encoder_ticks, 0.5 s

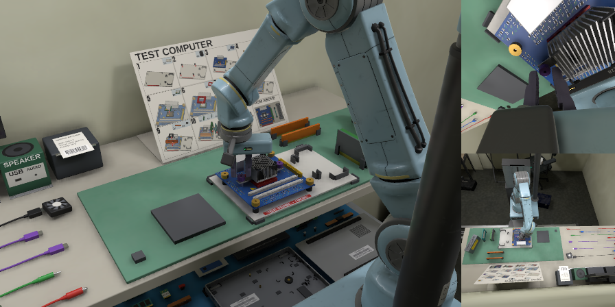R joints -18 21 -7 119 -8 46 27, 470 88 74, 0 0 -100, -51 -86 0, 21. Torso joints 465. Base. Camera -257 564 625, 73 -46 -50, -55 -84 -2
1842,2291,1964,3404,1961,2571,2352,21,465,0,0,2048

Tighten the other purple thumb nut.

1984,2279,2141,3426,1866,2562,1745,21,465,0,0,2048
